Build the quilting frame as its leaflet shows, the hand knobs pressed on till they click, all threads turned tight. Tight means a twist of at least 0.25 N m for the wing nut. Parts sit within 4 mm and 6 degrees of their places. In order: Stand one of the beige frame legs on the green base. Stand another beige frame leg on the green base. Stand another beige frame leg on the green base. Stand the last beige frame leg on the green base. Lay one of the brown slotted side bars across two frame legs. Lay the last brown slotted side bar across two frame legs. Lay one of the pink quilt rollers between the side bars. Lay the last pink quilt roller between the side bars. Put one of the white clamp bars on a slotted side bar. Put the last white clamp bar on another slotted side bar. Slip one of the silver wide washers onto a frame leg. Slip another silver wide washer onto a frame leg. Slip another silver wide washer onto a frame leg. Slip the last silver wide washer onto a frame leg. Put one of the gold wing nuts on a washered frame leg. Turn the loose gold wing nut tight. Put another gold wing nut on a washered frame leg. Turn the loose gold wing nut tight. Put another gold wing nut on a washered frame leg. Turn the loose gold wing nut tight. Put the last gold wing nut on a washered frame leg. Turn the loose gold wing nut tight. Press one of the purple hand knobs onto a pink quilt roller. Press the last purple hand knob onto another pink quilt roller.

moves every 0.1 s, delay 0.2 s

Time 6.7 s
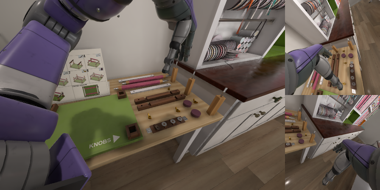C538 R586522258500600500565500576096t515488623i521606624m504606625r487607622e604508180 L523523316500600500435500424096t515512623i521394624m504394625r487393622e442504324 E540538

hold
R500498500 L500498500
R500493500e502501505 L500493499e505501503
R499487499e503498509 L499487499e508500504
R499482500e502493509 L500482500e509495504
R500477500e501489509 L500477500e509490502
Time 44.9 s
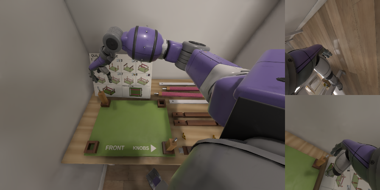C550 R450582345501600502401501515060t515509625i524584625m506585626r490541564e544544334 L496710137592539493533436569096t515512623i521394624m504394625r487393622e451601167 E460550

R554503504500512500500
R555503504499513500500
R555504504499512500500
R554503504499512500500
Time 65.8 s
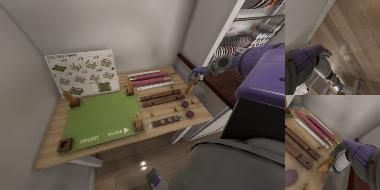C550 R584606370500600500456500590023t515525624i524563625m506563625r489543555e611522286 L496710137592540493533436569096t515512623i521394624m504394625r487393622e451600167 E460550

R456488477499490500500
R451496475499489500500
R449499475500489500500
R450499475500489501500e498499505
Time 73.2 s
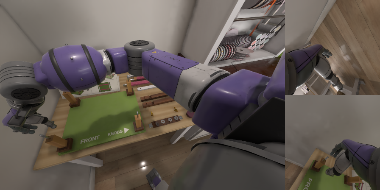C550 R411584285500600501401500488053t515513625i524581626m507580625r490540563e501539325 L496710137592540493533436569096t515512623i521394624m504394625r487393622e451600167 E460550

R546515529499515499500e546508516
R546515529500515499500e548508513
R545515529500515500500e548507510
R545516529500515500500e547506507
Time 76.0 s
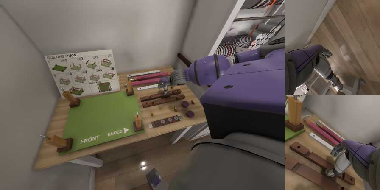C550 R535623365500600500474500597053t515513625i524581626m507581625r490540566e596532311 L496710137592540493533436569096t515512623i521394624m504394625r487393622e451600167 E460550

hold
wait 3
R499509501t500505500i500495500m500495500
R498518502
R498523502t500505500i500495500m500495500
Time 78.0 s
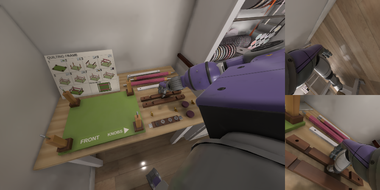C550 R534634365500600500474500597024t515525625i524564626m506564626r490540565e592537314 L496710137592540493533436569096t515512623i521394624m504394625r487393622e451600167 E460550

Rr500500497
Rt502525492m500490495r500500497
R500498500
R499485500r500501497
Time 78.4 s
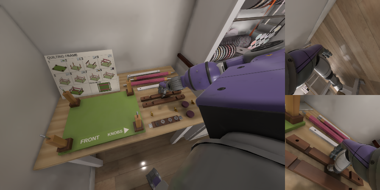C550 R534634365500600500474500597022t515526624i524564626m506564625r490540561e592537314 L496710137592540493533436569096t515512623i521394624m504394625r487393622e451600167 E460550

R497470498500499500500
R488460492500495500500
R477460485500492500500t503525492r500501499
R466469478500488500500
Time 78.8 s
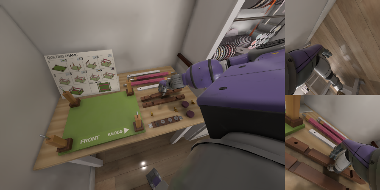C550 R534626365500600500473500596022t514526624i524563626m507564625r490541557e595533311 L496710137592540493533436569096t515512623i521394624m504394625r487393622e451600167 E460550

R460480473500486500500
R455485470499484500500t504525492r500501499
R455487470499485500500
R455487471500485500500
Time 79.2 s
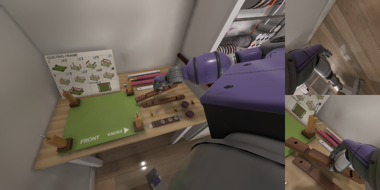C550 R521615357500600501459499591022t514526624i524563626m507564625r490542557e595532311 L496710137592540493533436569096t515512623i521394624m504394625r487393622e451600167 E460550

R455487470500484500500
R454486471500484500500
R454487472500484500500e474513518
R452487472500484500500e468512520
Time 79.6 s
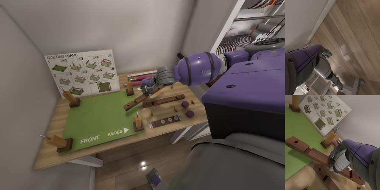C550 R503609344500600501440500580022t515526624i524563626m507564625r490543556e589537316 L496710137592540493533436569096t515512623i521394624m504394625r487393622e451600167 E460550

R453487475500484500500
R451486475499484500500
R450486478499484501500
R450486480500484501500
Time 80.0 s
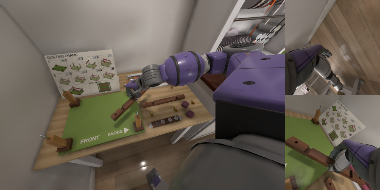C550 R481604332500600501422500562022t515526624i524563626m507564625r490543556e572544326 L496710137592540493533436569096t515512623i521394624m504394625r487393622e451600167 E460550

R450486481500484501500
R449487483500484500500e452502512
R449487485500484500500
R447486486500484500500
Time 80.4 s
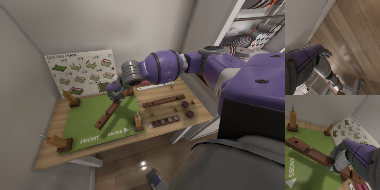C550 R463598324500600500411500545022t515526624i524563626m507564625r490543556e559547330 L496710137592540493533436569096t515512623i521394624m504394625r487393622e451600167 E460550

R448486488500484501500
R447486490500484501500
R446486491500484501500
R447487492500485500500e449491493
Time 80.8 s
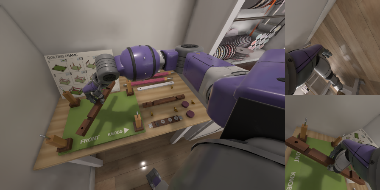C550 R442593319500600500403500524022t515526624i524563626m507564625r490543556e538547333 L496710137592540493533436569096t515512623i521394624m504394625r487393622e451600167 E460550

R446486492500485501500e448489490
R448487493500485501500
R448487493500485501500
R449487493501485501500
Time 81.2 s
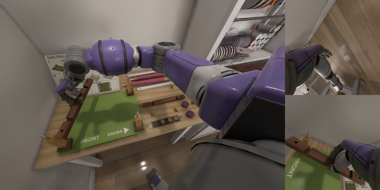C550 R419588315500600500400500501022t515526624i524563626m507564625r490543556e516543331 L496710137592540493533436569096t515512623i521394624m504394625r487393622e451600167 E460550

R452489494501486501500
R465497496501490501500
R479505497500494500500
R492507500t505525492i498485495
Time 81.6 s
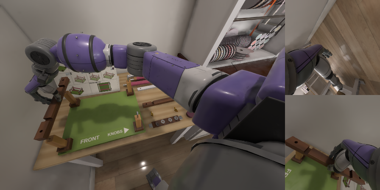C550 R398583312500600500402500480022t515526624i524563626m507564625r490543556e495540321 L496710137592540492533436569096t515512623i521394624m504394625r487393622e450600167 E460550

hold
R500500500501500501500
hold
hold
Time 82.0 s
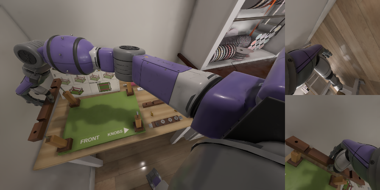C550 R392584312500600500403500474022t516526625i525563626m507564625r490543556e489541316 L496710137592540493533436569096t515512623i521394624m504394625r487393622e450600167 E460550

hold
R500501501
R499501501498500499500
R498502500497500499500
R498503500497501499500
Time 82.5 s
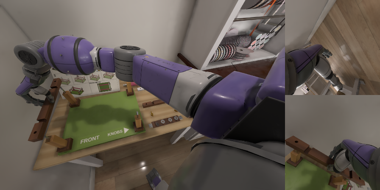C550 R392584312499600500403500474022t516526625i525563626m507564625r490543556e489541316 L496710137592540493533436569096t515512623i521394624m504394625r487393622e450600167 E460550

R499504500
R499504501
R499504500
R500505500
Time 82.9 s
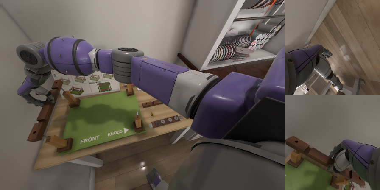C550 R392586312501600497403500475022t516526625i525563626m507564625r490543556e488542315 L496710137592540493533436569096t515512623i521394624m504394625r487393622e451600167 E460550

R500504500
hold
R500500500499500500500
hold
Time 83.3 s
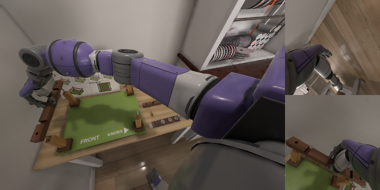C550 R392588312501600497403500475022t516526625i525563626m507564625r490543556e487543315 L496710137592540493533436569096t515512623i521394624m504394625r487393622e450600167 E460550

hold
R500505500499500499500
R500510500
R500514500499500499500
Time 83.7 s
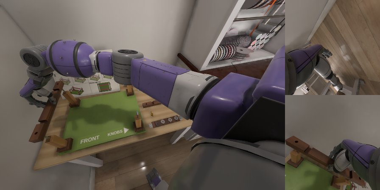C550 R392588312501600496403500475022t516526625i525563626m507564625r490543556e487543314 L496710137592540493533436569096t515512623i521394624m504394625r487393622e450600167 E460550

R500513500m499491497
R500513500
R500513499
R500513499
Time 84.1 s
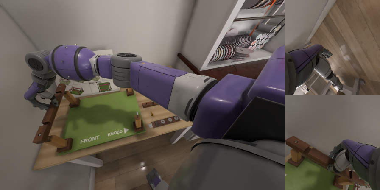C550 R392593312502600495403501475022t516526625i525563626m507564625r490543556e486545313 L496710137592540493533436569096t515512623i521394624m504394625r487393622e450600167 E460550

R500511500
R500507500
hold
hold
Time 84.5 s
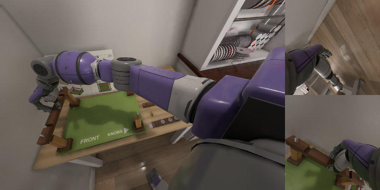C550 R392598312502600495403501475022t516526625i525563626m507564625r490543556e486548312 L496710137592540493533436569096t515512623i521394624m504394625r487393622e450600167 E460550

hold
hold
hold
R501501499t503526491
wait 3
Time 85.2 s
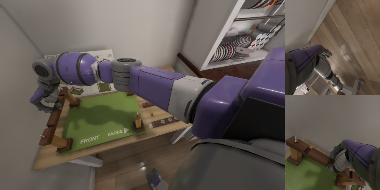C550 R392599311502600495403501475022t516526625i525563626m507564625r490543556e486548312 L496710137592540493533436569096t515512623i521394624m504394625r487393622e450600167 E460550

Rt501513497i498492498m499495499
R500500500t500499500i500499500m500499500
R500499500i500501500m500501500
R500497500t500499500i500502500m500502500
R501486500t500499500i500502500m500503500e501489504
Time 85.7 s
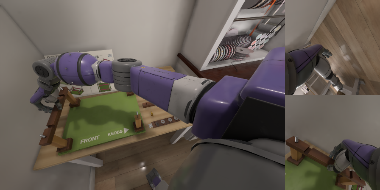C550 R392599311502600495403501475025t515524625i525564626m507564626r490543556e487548312 L496710137592540493533436569096t515512623i521394624m504394625r487393622e450600167 E460550

R503474501500502500500t500498500i500503500m500503500e505484509
R516469505500505500500t500493500i500510500m500508500r500499504
R531475509500509499500t500489500i499514499m500512500r500499505
R543488513500513500500i499512499m500511500r500499505
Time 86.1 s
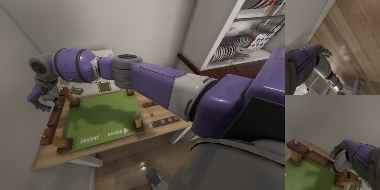C550 R392594311502600495403501476029t515523625i525567626m507568626r490543556e487545314 L496710137592540493533436569096t515512623i521394624m504394625r487393622e451601167 E460550

R548504513500515500500r500499505
R551514514500515499500t500499500i500502500r500499505
R549514514500515499500r500499504e550503519
R551515514500515499500
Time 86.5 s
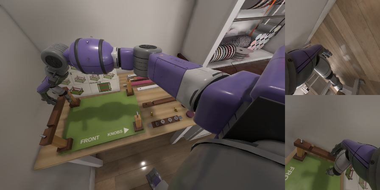C550 R410589316501600495400501495053t515513625i524581625m507580626r490541563e510545328 L496710137592540493533436569096t515512623i521394624m504394625r487393622e451601167 E460550

R551514514500515499500
R550515514500515499500
R550515514500515499500
R550514514501515499500
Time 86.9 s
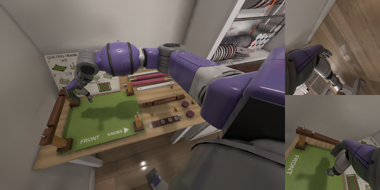C550 R431594322500600496401501517053t515513625i524581625m507581626r490540566e532547333 L496710137592540493533436569096t515512623i521394624m504394625r487393622e450600167 E460550

R550514514501515499500
R549514513500515499500e545499495
R550515514500515499500e546495493
R549514514501515500500
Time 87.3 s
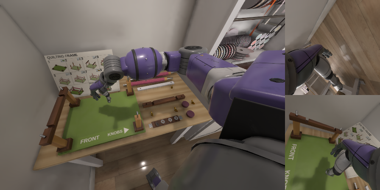C550 R452601328500600496408501538053t515513625i524581625m507581626r490540566e552548332 L496710137592540493533436569096t515512623i521394624m504394625r487393622e450600167 E460550

R550515514501515499500
R549514513500515499500
R550515514500515499500
R551515514501515499500
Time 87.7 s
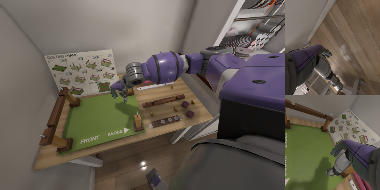C550 R472606334500600497418501557053t515513625i524581625m507581626r490540566e569546327 L496710137592540493533436569096t515512623i521394624m504394625r487393622e451600167 E460550

R549514514501515499500
R549514514500516500500
R550514514500516500500
R549514513501515499500
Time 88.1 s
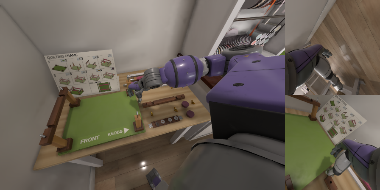C550 R491612339500600498430501572053t515513625i524581625m507581626r490540566e581543321 L496710137592540493533436569096t515512623i521394624m504394625r487393622e451600167 E460550

R549514513501515499500
R550515514501515499500
R551515514501515500500
R548514514500515500500
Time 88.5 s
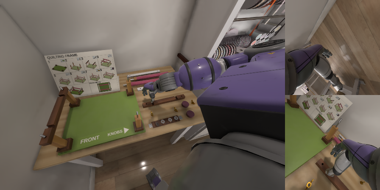C550 R514618345500600499451501587053t515513625i524581625m507581626r490540566e594534312 L496710137592540493533436569096t515512623i521394624m504394625r487393622e451600167 E460550

R545513512500514500500
R537510510500511499500
R525507507501507499500
R513504504501504500500
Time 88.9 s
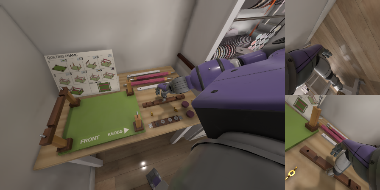C550 R533624350500600500469500595053t515513625i524581625m507581626r490540566e598529308 L496710137592540493533436569096t515512623i521394624m504394625r487393622e451600167 E460550

R505502501500502500500
hold
hold
hold
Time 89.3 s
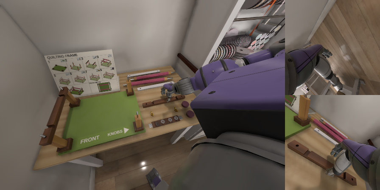C550 R538625352500600500474500597053t515513625i524581625m507581626r490540566e599528307 L496710137592540493533436569096t515512623i521394624m504394625r487393622e451600167 E460550

hold
hold
R499499501
hold
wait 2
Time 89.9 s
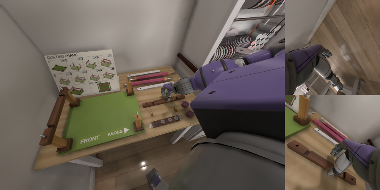C550 R538625352500600500474500597053t515513625i524581625m507581626r490540566e599528308 L496710137592540493533436569096t515512623i521394624m504394625r487393622e451600167 E460550

R500509500t500505500i500495500m500494500
R499518500
R499522499t500505500i500495500m500494500
R500520500t500505500i500495500m500494500
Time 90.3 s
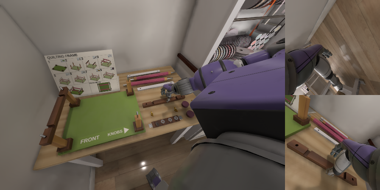C550 R538627352500600500474500597048t515515625i524579626m507577626r490540566e598529308 L496710137592540493533436569096t515512623i521394624m504394625r487393622e451600167 E460550

R500516500i500494500m500494500
R500511500t500505500i500494500m500494500
R500505500t500505500i500494500m500494500
Rt500505500i500494500m500494500
